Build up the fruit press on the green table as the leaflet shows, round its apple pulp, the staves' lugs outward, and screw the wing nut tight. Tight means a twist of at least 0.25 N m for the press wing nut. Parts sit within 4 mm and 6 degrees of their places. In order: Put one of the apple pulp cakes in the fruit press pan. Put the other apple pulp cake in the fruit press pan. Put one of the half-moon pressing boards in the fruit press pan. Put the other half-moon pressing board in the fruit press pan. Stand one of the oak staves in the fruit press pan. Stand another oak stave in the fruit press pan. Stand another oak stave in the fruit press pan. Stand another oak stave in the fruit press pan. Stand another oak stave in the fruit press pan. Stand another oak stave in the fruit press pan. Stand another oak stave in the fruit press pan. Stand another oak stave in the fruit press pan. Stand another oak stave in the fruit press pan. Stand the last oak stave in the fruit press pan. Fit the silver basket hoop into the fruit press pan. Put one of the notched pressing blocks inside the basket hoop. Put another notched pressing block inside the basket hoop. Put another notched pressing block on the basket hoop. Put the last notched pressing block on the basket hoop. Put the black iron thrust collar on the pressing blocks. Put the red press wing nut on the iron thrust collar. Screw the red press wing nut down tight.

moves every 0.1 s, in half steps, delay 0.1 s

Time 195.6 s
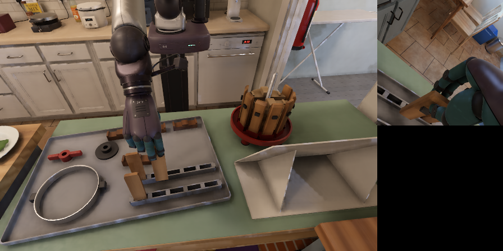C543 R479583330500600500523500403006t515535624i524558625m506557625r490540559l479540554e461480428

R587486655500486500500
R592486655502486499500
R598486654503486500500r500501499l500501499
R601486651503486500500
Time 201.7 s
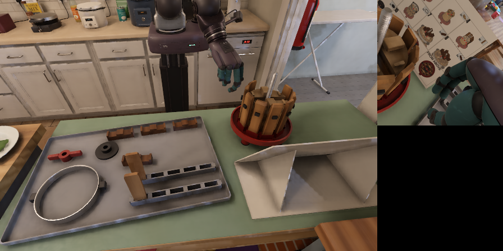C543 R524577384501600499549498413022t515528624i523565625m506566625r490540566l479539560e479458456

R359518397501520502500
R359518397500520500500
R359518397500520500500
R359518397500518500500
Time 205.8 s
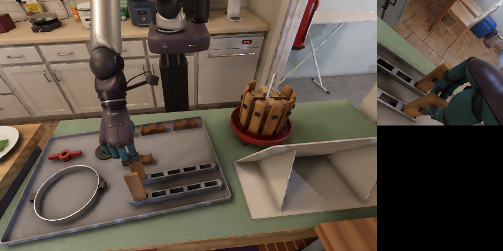C543 R459597335500600500520500402009t515533625i524557626m506557626r490540566l479539560e445487428

Rt502521493i498493497m500493496r500500497
Rt502521493i498491497m500491496r500500497l501500497
R500480503m499490496r500500497
R500448503i498490496m499490495r500500497l501501497
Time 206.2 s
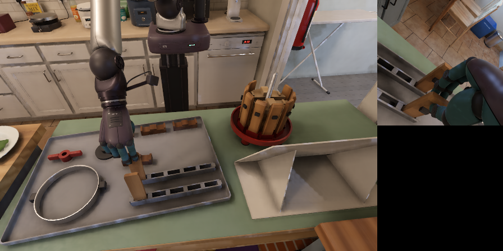C543 R459597335500600500520500402007t515536624i523558625m507558625r490540563l479539557e445487428

R507420507r500500497
R516408516r500500497l500500498
R540416535502502499500r500501497l500500498
R570432560502504499500
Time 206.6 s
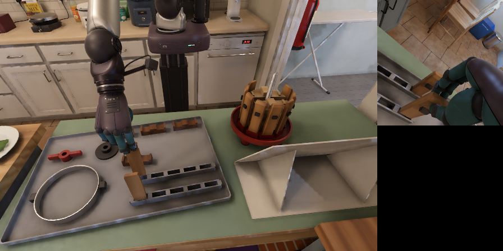C543 R460586336500600500520500402006t515536624i523558625m507557625r490540559l479540554e447481432

R598444585r500501498l500501498
R615450605500504500500
R620452616500506500500
R621452620500506500500r500501499l500501499
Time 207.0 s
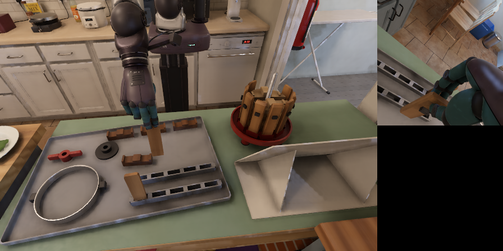C543 R476576349500600500518500402006t515536624i523558625m507557625r490541557l478541552e458469441

R620454623500506500500
R619454624500506500500
R619452624r499502500e590456615
R619452624502506499500e565464618
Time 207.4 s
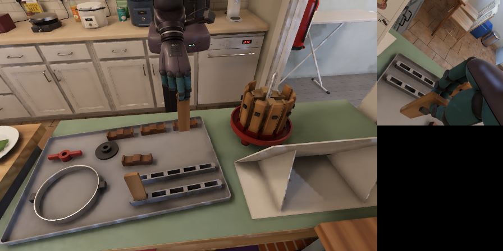C543 R496569368500600500514500401006t515536624i523558625m507557625r490542556l478541551e477458457

R616452623e537472614
R614454620502506499500e514480606
R615456619500506500500
R617456618500506500500
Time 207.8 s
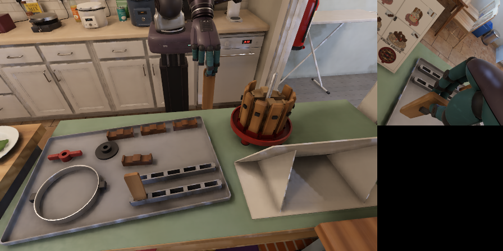C543 R516561388500600500512500401006t515536624i523558625m507557625r490543556l478542551e486452476

R620456618500506500500
R624458618500506500500
R625468615500506500500
R625482605502506499500
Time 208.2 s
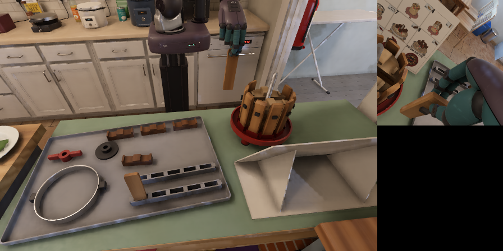C543 R539554409499600500508500400006t515536624i523558625m507557625r490543556l478542551e483451487

R620510591502508499500
R613544571502508499500
R600572544500508500500
R586588510500508500500
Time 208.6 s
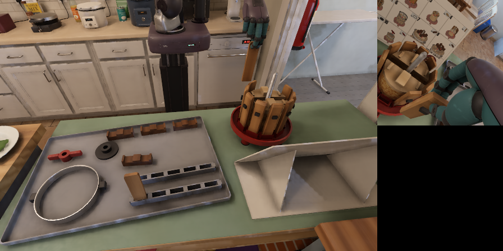C543 R556557420500600500504500400006t515536624i523558625m507557625r490543556l478542551e489452485

R565592478499508498500
R541586458500506497500
R521568458
R507540473
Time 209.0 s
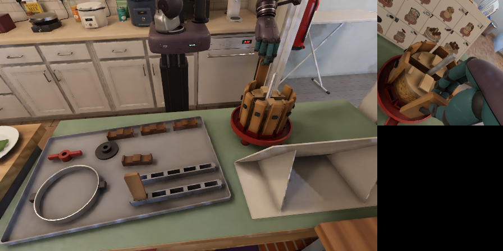C543 R567573416500600500500500400006t515536624i523558625m507557625r490543556l478542551e510459477

Rt501519492i499491497m499490496
R498504497
hold
hold
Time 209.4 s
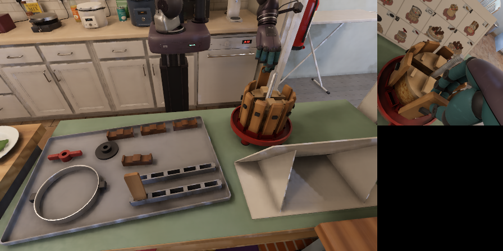C543 R568576414500600500500500400006t515536624i524558625m506558626r490543556l478542551e513460475

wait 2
R496498501
R494498502
hold
R496498501
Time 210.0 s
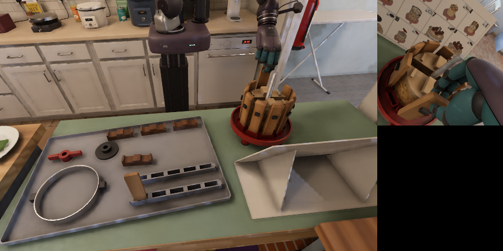C543 R567576414500600500500500400006t515536624i524558625m506558626r490543556l478542551e513460475

hold
hold
R496504495494502502500
R497510490490504503500e528512512
R497520490490504503500
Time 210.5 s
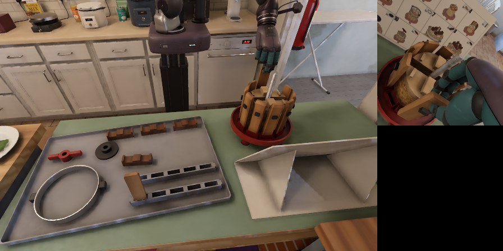C543 R567576414500600500499500400006t515536624i524558625m506558626r490543556l478542551e513460475

R499528496493502500500
R499534498
R496534501
R497524502
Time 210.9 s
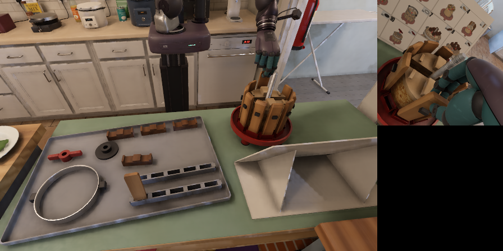C543 R567581412499600495498495400006t515536624i524558625m506558626r490543556l478542551e519463476

R497512502
hold
hold
hold
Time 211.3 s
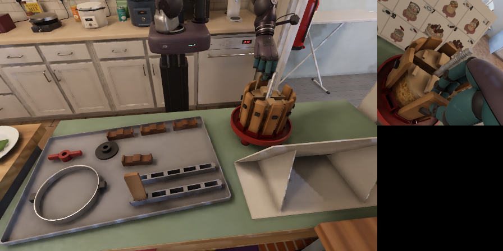C543 R567583412499600495498495400006t515536624i524558625m506558626r490543556l478542551e521464476

R498514501
R498528504
R498526504
hold
hold
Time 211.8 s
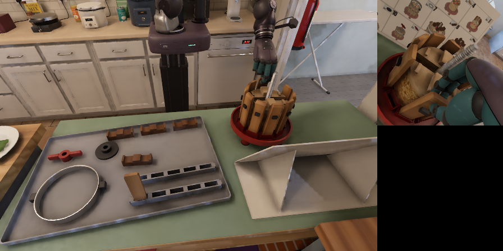C543 R567587413499600495498495400006t515536624i524558625m506558626r490543556l478542551e523466476

R497500502
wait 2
Rt501509497i499495498m499494497
Rt501500500i500499500m500499500
Rt500498500i500502500m500502500
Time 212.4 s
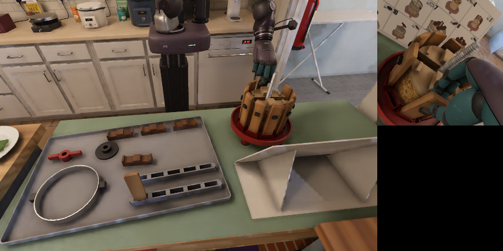C543 R567587413499600495498495400007t515535624i524558625m506558626r490543556l478542551e524466476

Rt500497500i500505500m500505500
hold
Rm500504500
Rt500499500m500501500r500500503l500499504
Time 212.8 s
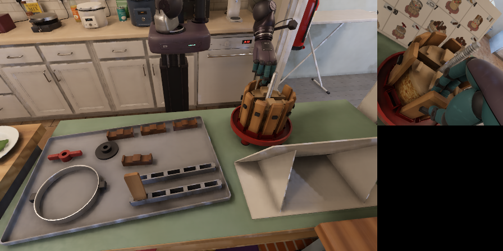C543 R567587413499600495498495400015t515532624i524562625m506562626r490543556l478542551e524466476

Rr500498506l500499503
R497482500t500499500r501496505l501498505
R494452499r500498505l501499504
R484432494r500499503l500500503
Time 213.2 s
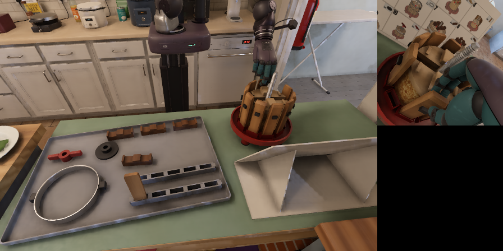C543 R567586413499600495498495400016t515531624i524563625m506563626r490540562l478540556e524466476

R466434487501498502500r500500502l500500502
R437452471501496504500r500500502
R401472451501496509500
R372486432501494512500l501500501
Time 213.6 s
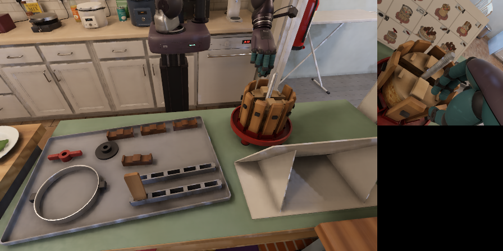C543 R561577410498600495499495400017t515531624i524563625m506563626r490540565l478539559e514461477

R356494419501494512500
R350502411501492512500
R349508407501492512500
R351512403501492512500
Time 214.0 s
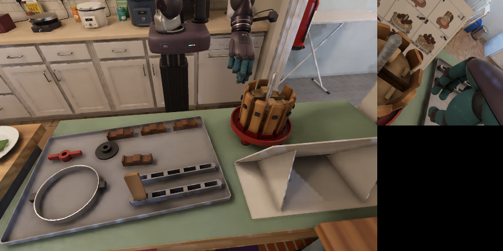C543 R538576396491600496503496400017t515531624i524563625m506563626r490540566l479539559e507458474

R355516398501494512500
R358518392501494512500
R361518388499492513500
R364516383499492513500
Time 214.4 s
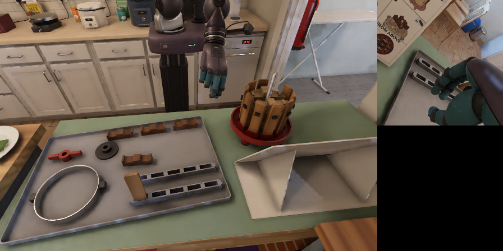C543 R514579379485599497508498400017t515531624i524563625m506563626r490540566l479539559e504459465

R369516380499492513500
R374516374499494513500
R378516371499492513500
R381516366498492511500
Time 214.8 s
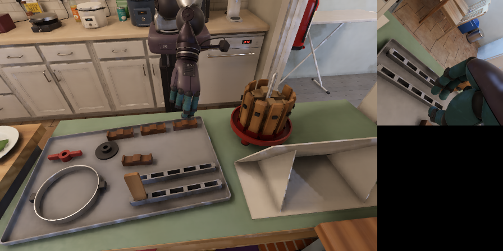C543 R493582360477597496512499401017t515531624i524563625m506563626r490540566l479539559e496464449

R385516364498492511500
R390516360498494511500
R396518358498494511500
R408522369498494511500
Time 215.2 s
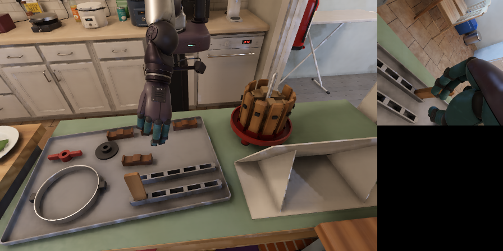C543 R474585337471596495517500401017t515531624i524563625m506563626r490540566l479539559e477473433

R425530392499494508500
R449528426497496507500
R474518460
R491508484
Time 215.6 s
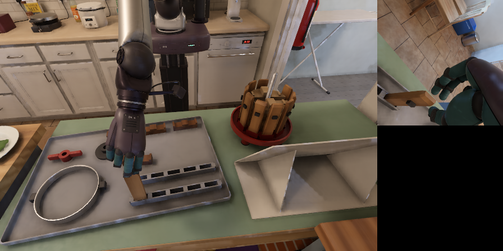C543 R462590320467594494519501402017t515531624i524563625m506563626r490540566l479539559e463487422

hold
hold
hold
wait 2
R501498502
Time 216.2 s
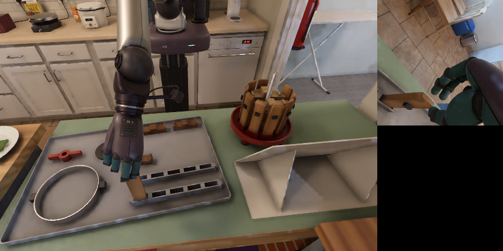C543 R461590319466594494520500402017t515531624i524563625m506563626r490540566l479539559e463489421

R502498503
hold
R501498502
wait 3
R500514503t500497500i500502500m500502499e493512493
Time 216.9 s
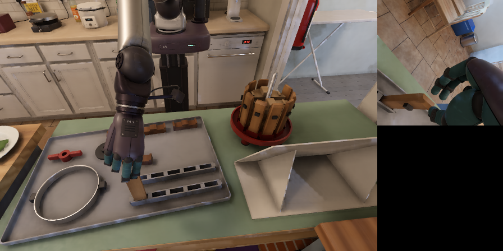C543 R462590319466594493520500402017t515531624i524563625m506563626r490540566l479539559e463489420

R500532503499498498500e496520488
R500544503i500502500m500502500
R500544503
R500530503
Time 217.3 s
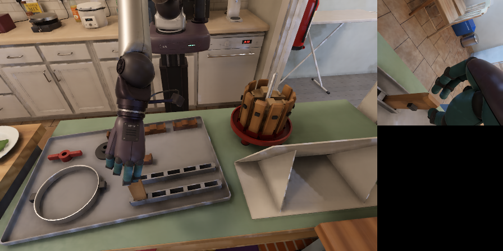C543 R462594319467594493520500402021t515528624i524565625m506565625r490540566l479539559e463491419

R500516503
hold
hold
hold
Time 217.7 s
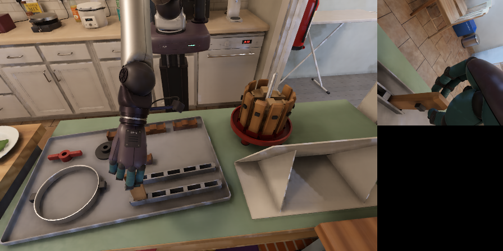C543 R462598319467594493521500402022t515528624i524565625m506565625r490540566l479539559e464493418

Rt500505500i500495500m500495500
hold
Ri500495500m500495500
Rt500504500i500495500m500495500
Ri500495500m500495500
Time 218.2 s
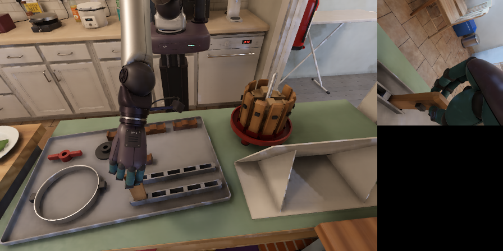C543 R462599319467594493521500402013t515533624i524560625m506560625r490540566l479539559e464493418

Rt500501500i500494500m500494500
Rt501504499i499498499m500498499
Rt502513496i498496498m500496497r500500498l500500498
Rt503521493i498494497m500494496r500500497
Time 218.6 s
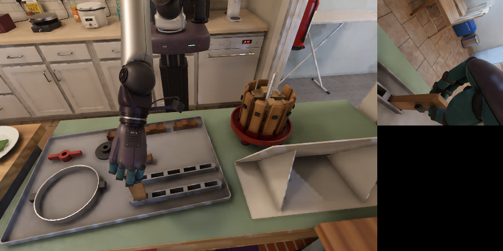C543 R462598319467594493521500402009t515532625i524556626m506556626r490540566l479539559e464493418

Rt502520492i498491496m499492495r500500497l501500497
R498492501t502519493i498489496m499490495r500500497
R500462503r500500497l501500498
R501430504r500500497l500500498
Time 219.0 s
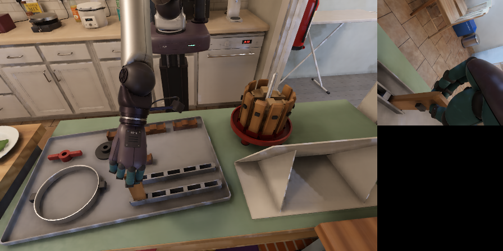C543 R462598319467594493521500402006t515536624i523558625m506557625r490540562l479539556e464493418

R509408516500502500500r500500497l500500498
R523404532500506500500
R550412563502512499500t501519493m499491496r500501497l500501498
R575422591500516500500
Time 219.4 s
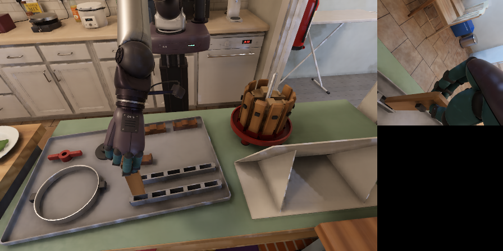C543 R463586320467594493519500402006t515535624i523557625m506557625r490540559l479540554e463486423

R595428611500518500500e583410581
R606428621500520500500i499490496r500501499l500501499
R610428623500520500500
R615430622503520500500
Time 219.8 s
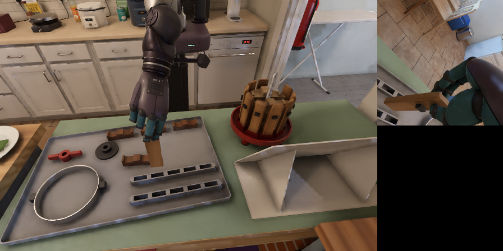C543 R477574336466594496510499401006t514535624i523557625m506557625r490541557l479541552e475471435

R618430620503520500500r499501499l500501499
R621432617503518500500
R623430616500518500500
R625430615500518500500
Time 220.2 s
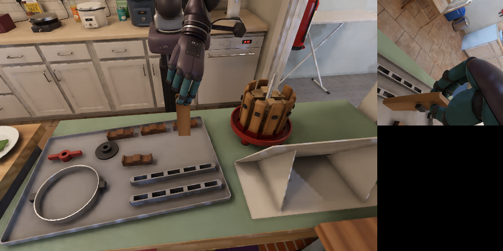C543 R499561357466594500498500400006t514535624i524557625m506557625r490542556l478542551e486460454

R625430615501518502500
R625432612503518500500
R629436611503518500500e523492532
R632444612502518499500
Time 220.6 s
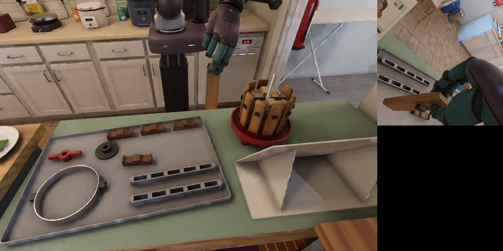C543 R517551373466594503490499401006t514535624i524557625m506557625r490542556l478542551e490457462

R637460611502520499500
R639476612500520500500
R644490611501522502500
R645496610501522502500
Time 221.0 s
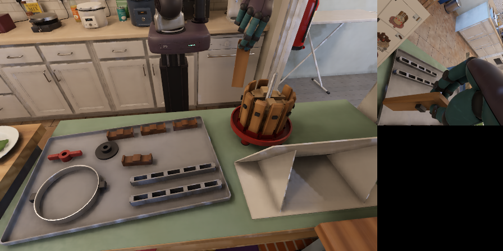C543 R540544390467594507479499402006t514535624i524557625m506557625r490542556l478542551e496457464

R647498608503524500500
R645500602502528499500
R632506587500530500500
R613518569500530500500
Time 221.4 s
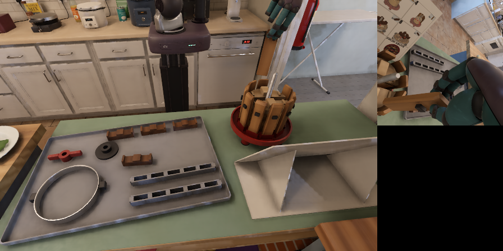C543 R565544407468594511466500406006t514535624i524557625m506557625r490542556l478542551e511464461

R584548541500528500500e591572476
R553582516502526499500
R525620490502524499500
R501642474500522500500
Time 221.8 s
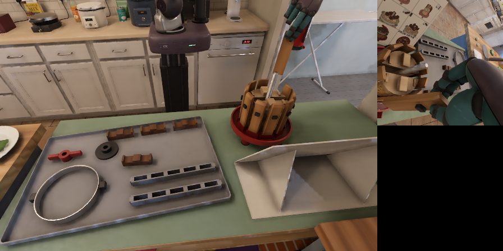C543 R581550415470594516451500413006t514535624i524557625m506557625r490542556l478542551e526475458

R488638469500518500500
R483614473500514500500
R486572483
hold
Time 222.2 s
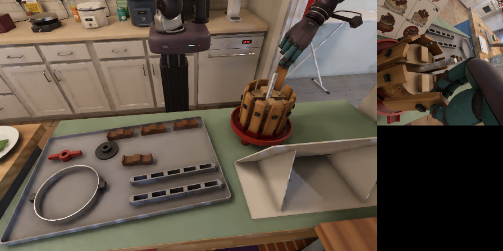C543 R581572411472594520442500419006t514535624i524557625m506557625r490542556l478542551e534485452

R493510497499500498500
hold
R498498501
R498498501
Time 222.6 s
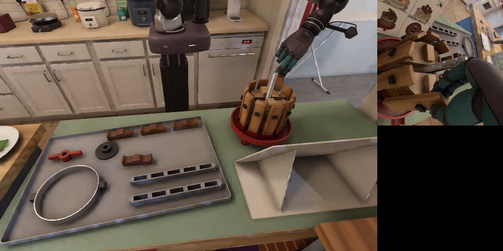C543 R580577410472594520441500420006t514535624i524557625m506557625r490542556l478542551e534487451

hold
hold
R494498502
hold
hold
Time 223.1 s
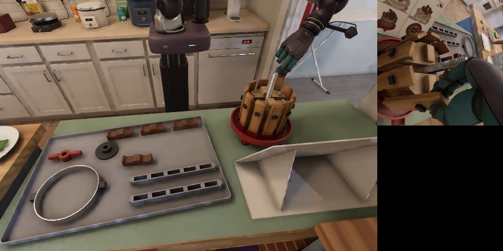C543 R580577410472594520441500419006t514535624i524557625m506557625r490542556l478542551e534487451

hold
hold
R494504495497502502500
R490510490495504504500
R490520490
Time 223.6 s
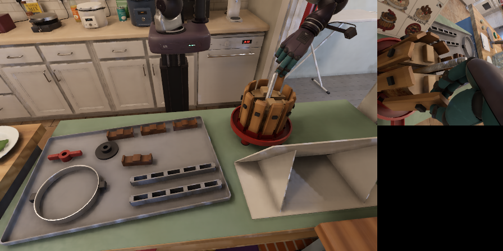C543 R579577409472594520440499420006t514535624i524557625m506557625r490542556l478542551e534487451

R492528496
R496534501497500500500
R497534502e509518489
R497524502e506514491
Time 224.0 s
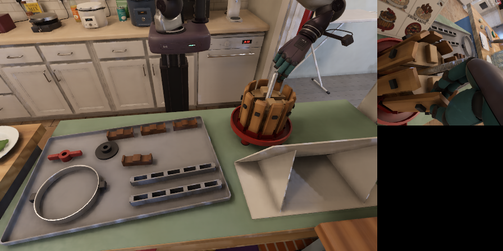C543 R579583408471594518440497420006t514535624i524557625m506557625r490542556l478542551e536490450

hold
hold
hold
hold
R498512501
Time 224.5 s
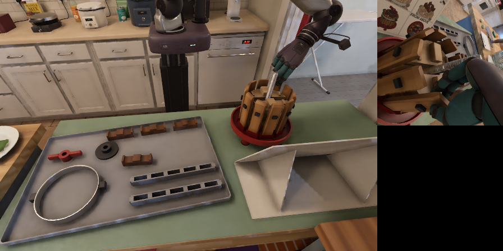C543 R579585408471594518440497420006t514535624i524557625m506557625r490542556l478542551e536490449

R498524501
R497524502
R497514502
hold
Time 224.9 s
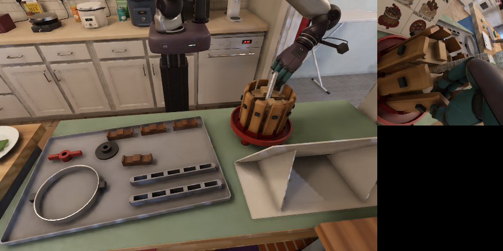C543 R579588408471594518440497420006t514535624i524557625m506557625r490542556l478542551e537492448

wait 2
Rt502514495i498492497m500493497r500501500
Rt501505499i499497499m500497499
Rt500499500i500501500m500501500r500499500
Rt500497500i500503500m500503500r500499500
